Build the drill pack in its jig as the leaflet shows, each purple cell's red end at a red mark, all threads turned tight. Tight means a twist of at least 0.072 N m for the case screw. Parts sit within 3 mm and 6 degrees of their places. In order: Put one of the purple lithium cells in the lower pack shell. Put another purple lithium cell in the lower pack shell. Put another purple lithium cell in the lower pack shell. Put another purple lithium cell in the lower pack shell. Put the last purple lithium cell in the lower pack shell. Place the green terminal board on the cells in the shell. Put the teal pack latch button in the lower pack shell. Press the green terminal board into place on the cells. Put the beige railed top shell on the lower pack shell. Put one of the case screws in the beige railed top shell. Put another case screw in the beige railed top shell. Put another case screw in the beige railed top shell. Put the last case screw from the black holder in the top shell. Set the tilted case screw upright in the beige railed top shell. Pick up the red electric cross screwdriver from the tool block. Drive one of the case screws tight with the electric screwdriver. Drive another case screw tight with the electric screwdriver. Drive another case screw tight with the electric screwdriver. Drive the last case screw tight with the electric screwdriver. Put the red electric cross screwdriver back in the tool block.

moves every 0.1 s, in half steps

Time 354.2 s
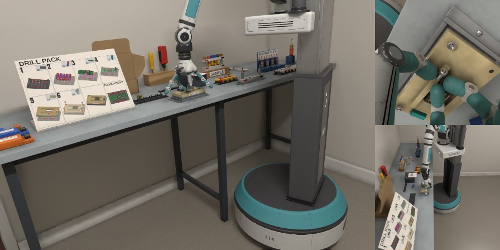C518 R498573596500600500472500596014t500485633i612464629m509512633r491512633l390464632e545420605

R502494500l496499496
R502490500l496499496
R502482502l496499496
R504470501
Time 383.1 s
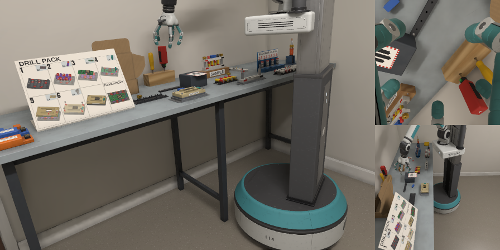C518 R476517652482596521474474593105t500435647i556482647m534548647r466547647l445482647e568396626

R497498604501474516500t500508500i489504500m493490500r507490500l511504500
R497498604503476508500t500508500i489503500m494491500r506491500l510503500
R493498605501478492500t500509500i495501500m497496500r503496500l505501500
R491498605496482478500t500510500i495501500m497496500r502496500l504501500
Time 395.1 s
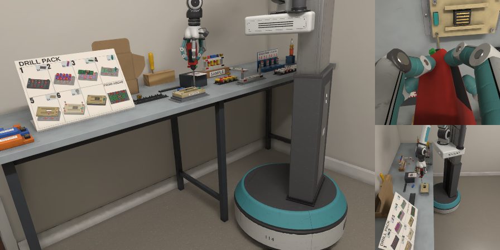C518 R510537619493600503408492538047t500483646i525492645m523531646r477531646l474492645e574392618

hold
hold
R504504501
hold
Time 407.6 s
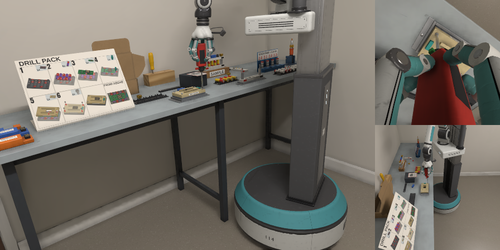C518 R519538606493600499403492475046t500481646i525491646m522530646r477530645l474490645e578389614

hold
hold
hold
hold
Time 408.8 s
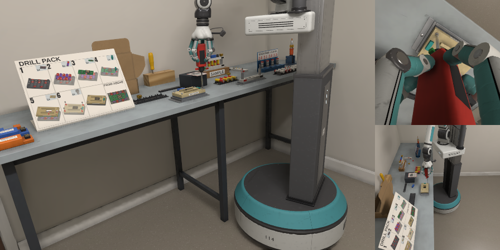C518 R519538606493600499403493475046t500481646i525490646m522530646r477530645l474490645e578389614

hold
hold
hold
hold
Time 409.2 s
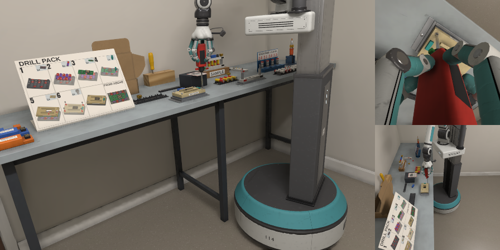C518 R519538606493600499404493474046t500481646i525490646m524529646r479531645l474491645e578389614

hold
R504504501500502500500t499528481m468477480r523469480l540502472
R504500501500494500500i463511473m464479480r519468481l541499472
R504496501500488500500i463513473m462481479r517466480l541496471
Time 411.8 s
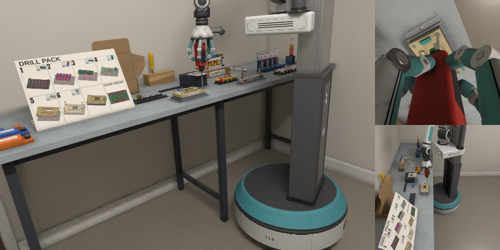C518 R519537608494600496429493430047t500482646i524495645m514533645r470525645l474486646e578389615

R502492502500490502500
R502490500t499528481i461499473m481470482r536477479l539512472
hold
Rt499529481m479471481r534476479l539511472
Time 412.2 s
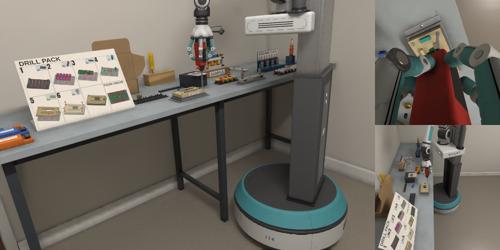C518 R519537608494600496432493427046t500481646i525492645m520531646r475529646l474489646e579389615

R502496502t499529480l540510470
Rt499529480m475472480
R504494501t499529481m474473480r529473479l540508471
R504488499t499529480l540507471
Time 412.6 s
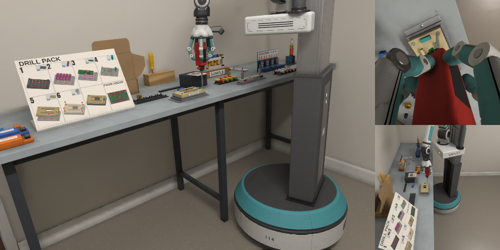C518 R519536608494600496432493427046t500481646i525490645m523529646r478530646l474491645e579389615

R497482496500502500500t499529480m473474480
R474478480498518498500t499529481
R449478462498534498500t499529481r528472479
R443484459500546498500t499529481
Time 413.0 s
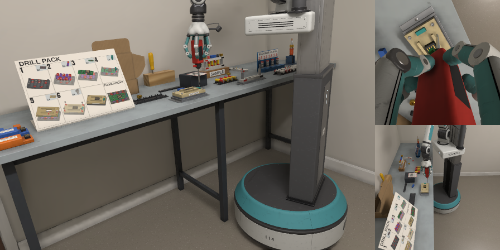C518 R513533603494600496423493437046t500481646i525490645m523529646r478530646l474491645e578389614

R447488462500552498500t499529481l540506471
R452488463500554500500t499529481
R452488463500554500500t499529481
R447488460500552502500t499529481
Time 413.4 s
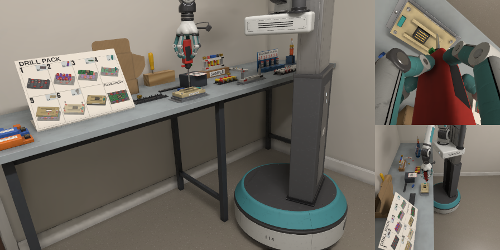C518 R501531594495600499404495473046t500481646i525490645m523529646r478530646l474491645e572393609

R445490458500548502500t499529481i461504473r527472479
R465496473500528502500t499529481m472474480
R491502491t499529481
R504500501498502502500t499529480
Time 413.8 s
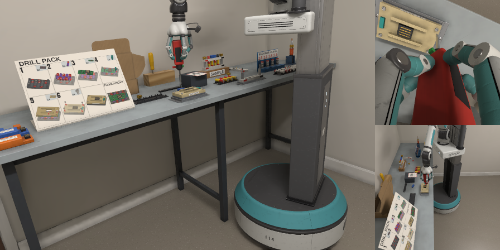C518 R493531588494600501400494495046t500481646i525490646m522530646r477530646l474490645e568397606

hold
hold
hold
R502514498
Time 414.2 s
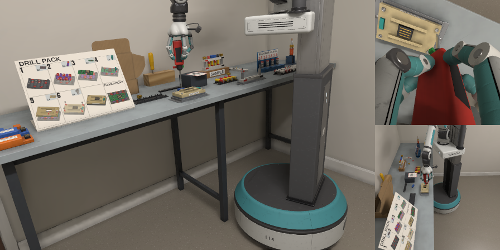C518 R493531588493600500400493495046t500481646i525490646m522530646r477530646l474490645e568396606

R502528498502500500500
R502522500
R502508500
R504504501t499529481i461505473m473474480
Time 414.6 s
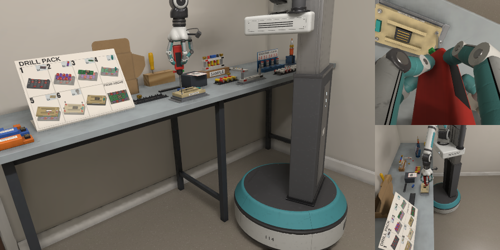C518 R493536588494600501400494495046t500481646i525490646m522530646r477530646l474490645e565399605

R504504501t499529480
R502504502t499529480l541506470
R502504502t499529480
Rt499529481
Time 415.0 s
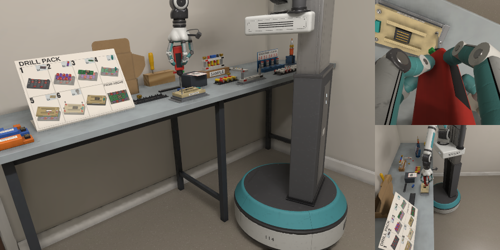C518 R493537588494600501400494495046t500481646i525490645m522530646r477530646l474490645e564399605

Rt499529480l540506471
Rt499529480
Rt499529480
Rt499529481
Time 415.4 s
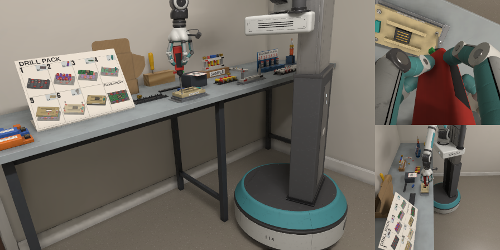C518 R493537588494600501400494495046t500481646i525490645m522530646r477530646l474490645e564400605

R504504501t499529481
Rt499529481
Rt499529480
R502506502t499529480
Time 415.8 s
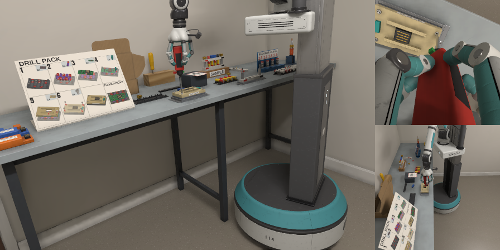C518 R493537588494600501400494495046t500481646i525490645m522530646r477530646l474490645e564400605

Rt499529480
Rt499529480
Rt499529480
R504506501t499529480
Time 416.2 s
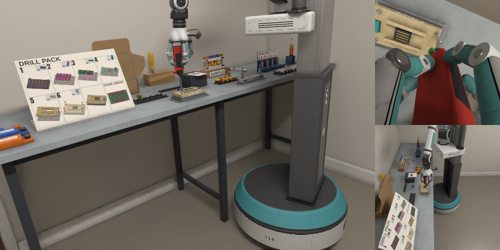C518 R493537588494600501400494495046t500481646i525490645m522530646r477530646l474490645e564400605

Rt499528480
Rt499528480
Rt499528480
R504506501t499528481
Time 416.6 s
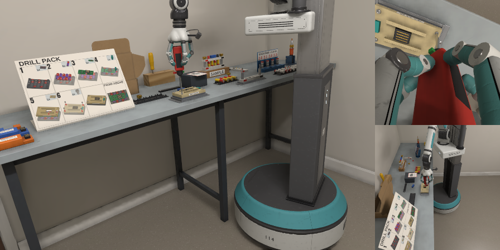C518 R493537588494600501400494495046t500481646i525490645m522530646r477530646l474490645e564400605

Rt499528481i462505473l540505472
R504506501t499528481
Rt499528481
Rt499528481
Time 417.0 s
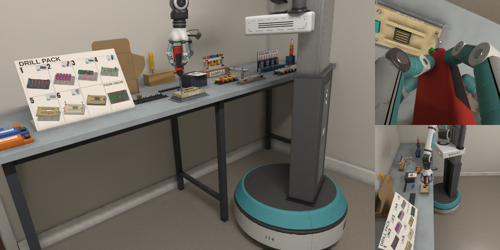C518 R493537588494600501400494495046t500481646i525490645m522530646r477530646l474490645e564400605

R504508501t499528481
Rt499528481
Rt499528481
Rt499528481
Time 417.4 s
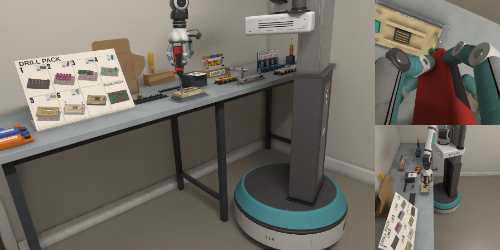C518 R493537588493600501400494495046t500481646i525490645m522530646r477530646l474490645e564400605

Rt499528481
R502508502t499528481
Rt499528481
Rt499528481
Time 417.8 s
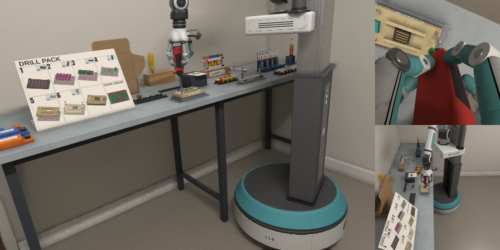C518 R493537588494600501400494495046t500481646i525490645m522530646r477530646l474490645e564400605

Rt499528481
Rt499528481
Rt499528481
Rt499528481
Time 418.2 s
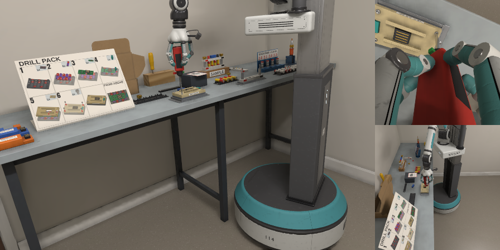C518 R493538588494600501400494495046t500481646i525490645m522530646r477530646l474490645e564400605

Rt499528481r527472478
Rt499528481
Rt499528481
Rt499528481
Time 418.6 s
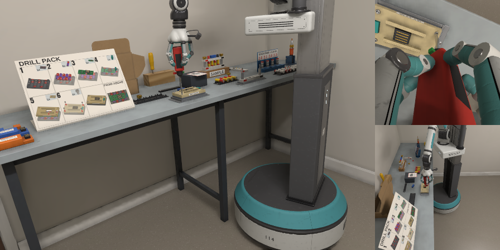C518 R493538588494600501400494495046t500481646i525490645m522530646r477530646l474490645e564400605

Rt499528481r527472479
Rt499528481i462504474
Rt499528481
Rt499528481
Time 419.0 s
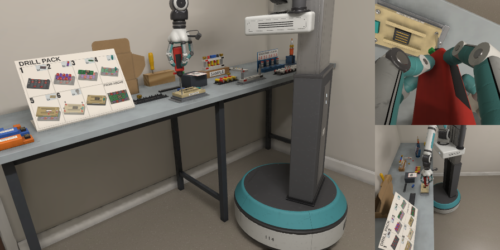C518 R493538588494600501400494495046t500481646i525490645m522530646r477530646l474490645e564400605

R504504501500498500500t499528481
R505500503500490500500t499528481
R505498503500484500500t499528481
R504498501500490500500t499528481m472475480
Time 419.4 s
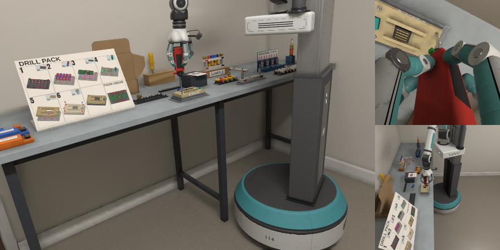C518 R493538588494600500401494488046t500481646i525489645m524529646r479531646l474491645e564400605

R504498501500498502500t499528481i462506474m471476480
Rt499528481r525471479l541504471
Rt499528481l541504470
R502496500500500500500t499528481m470476480l541504471
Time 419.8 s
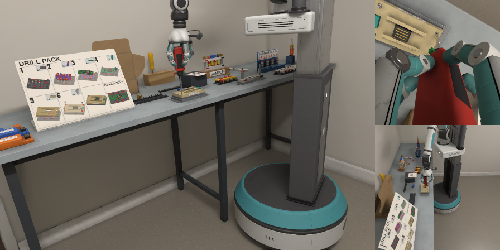C518 R493538588494600500401494486046t500481646i525490646m524529646r479531646l474491645e564400605

R502494502500490500500
R502492502500482500500
R502492502500478502500
R502494502500478502500t499528481m472475480l540505472
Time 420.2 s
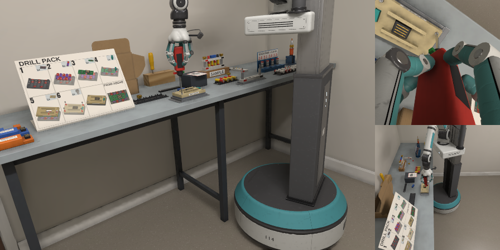C518 R493537588494600499404494474046t500481646i525491646m522530646r477529646l474490645e564399605

R502496502500478500500t499528481
R502496502500480500500t499528481m473474480
R502492502500488500500t499528481
R502490502t499528481
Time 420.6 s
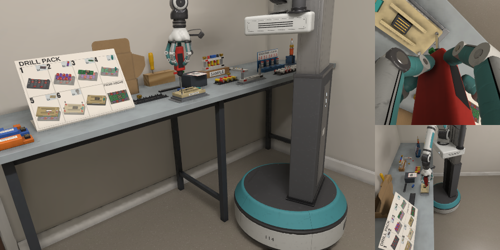C518 R493537588494600498408494461046t500481646i525491646m522530646r477529646l474490645e564399606

Rt499528481
Rt499528481
Rt499528481l539506472
Rt499528481
R504494499t499528481i462504473m474474480
R504486499t499528481r528473479l540506472
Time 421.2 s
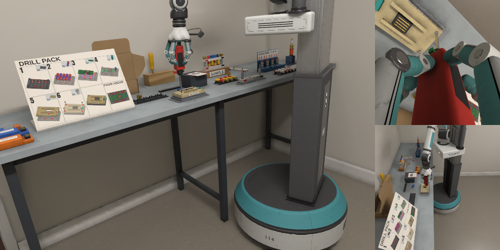C518 R493536588494600498408494461046t500481646i525491646m522530646r477529646l474490645e564399606

R499478506500502500500t499528481
R484474529500510500500t499528481
R468474550500520502500t498528481l539506472
R461476561500524500500t498528481
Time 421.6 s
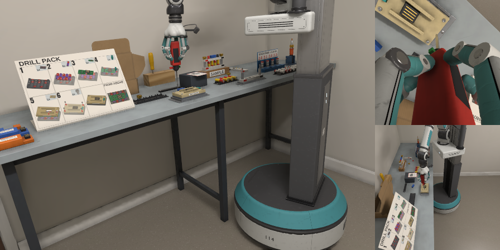C518 R487531596494600499405494471046t500481646i525491646m522530646r477529646l474490645e565398609

R465482556500522500500t498528481
R481494531500512502500t498528481i461504473l540507472
R497502509500504502500t498528481
Rt498528481
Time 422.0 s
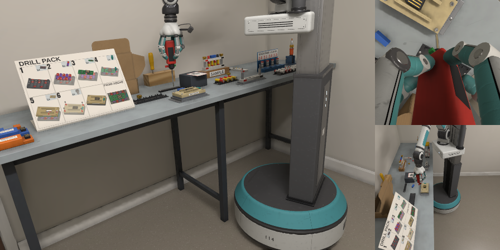C518 R483531602494600500402494479046t500481646i525491646m522530646r477529646l474490645e563400612

Rt498528481m474473480l539507472
Rt498528481
Rt498528481
R502500500t498528481i461503473l540507471
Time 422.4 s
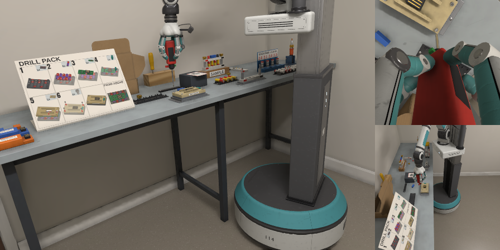C518 R483531601494600500403494479046t500481646i525491646m522530646r477530646l474490645e563400612

R504514501t498528481
R504524501t498528481l540507472
R504520501498500500500t498528481l539507472
R502508502t498528481
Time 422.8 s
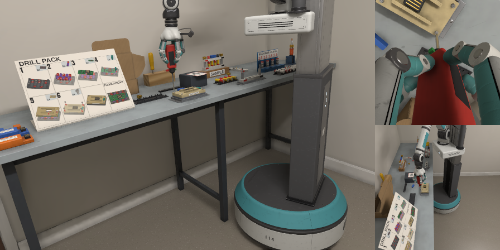C518 R483536602494600499403494479046t500481646i525490646m522530646r477530646l474490645e560402611

R504504501t498528481
R504504499t498528481r528473479l540507471
R504504499t498528481
R502504500t498528481l539507472
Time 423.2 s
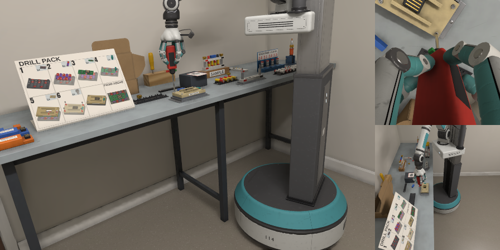C518 R484537602494600499403494479046t500481646i525490645m522530646r477530646l474490645e560402611

Rt498528482
Rt498528481l539506473
R504504501t498528481l539506472
Rt498528481
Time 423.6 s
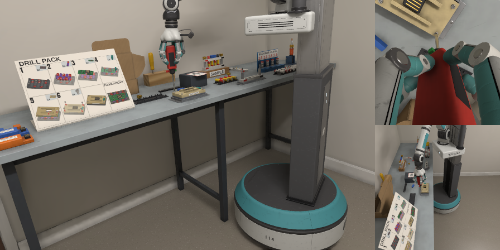C518 R484537602494600499403494479046t500481646i525490645m522530646r477530646l474490645e559402611

Rt498528481
Rt498528481
Rt498528481
Rt498528481
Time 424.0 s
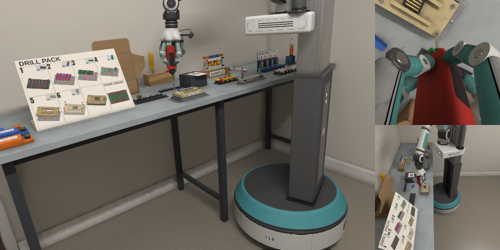C518 R484537602494600499403494479046t500481646i525490645m522530646r477530646l474490645e559402611

Rt498528481
Rt498528481
R504504501t498528481
Rt498528481
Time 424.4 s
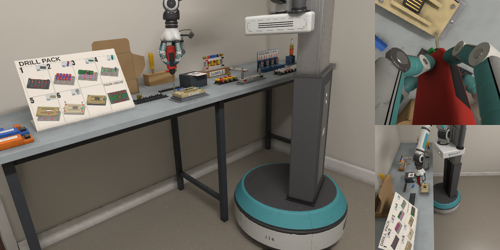C518 R484537602494600499403494479046t500481646i525490645m522530646r477530646l474490645e559402611

R504506499t498528482l539506473
Rt498528482
Rt498528481
R502506502t498528481
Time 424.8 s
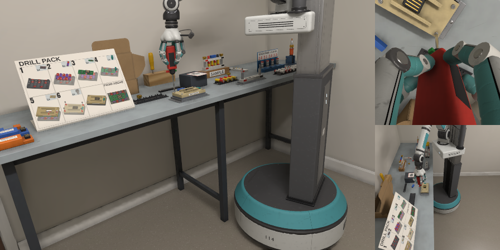C518 R484537601494600499403494479046t500481646i525490645m522530646r477530646l474490645e559403611

Rt498528482
Rt498528482
R504506501t498528482
Rt498528482
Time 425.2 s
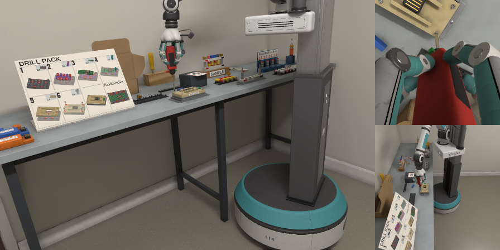C518 R483537602494600499403494479046t500481646i525490645m522530646r477530646l474490645e559403611

Rt498528482
Rt498528482
R504508501t498528482
Rt498528482
